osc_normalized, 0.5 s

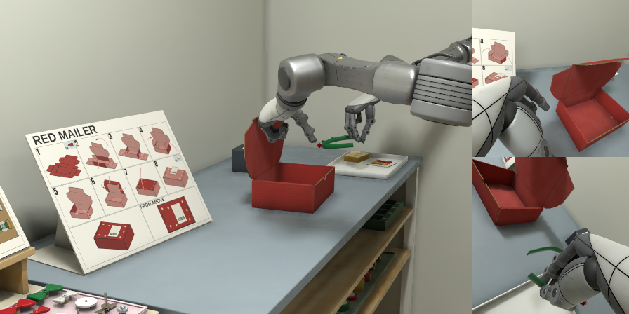R 498 -361 882, -2 -1 -100, 89 45 -2, 0, tips 17 43 134, 25 57 135, 7 57 135, -11 47 60. L 575 233 982, -25 -62 -75, -97 23 13, 58, tips 10 0 134, 16 -102 135, 7 -47 80, -11 -43 71. Camera 223 1728 1259, 30 -93 -21, -95 -31 0

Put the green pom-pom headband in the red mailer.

[0.233, 0.634, 0.143, 0.003, -0.013, -0.720, 1.00, -0.006, 0.000, 0.003, 0.000, 0.000, 0.000, 0.000, 0.000, 0.000, 0.000, 0.000, 0.000, 0.001, -0.003, 0.000, 0.000, 0.000, 0.000, -0.12, 0.000, 0.000, 0.000, 0.000, 0.000, 0.000, 0.000, 0.000, 0.000, 0.000, 0.000, 0.000]
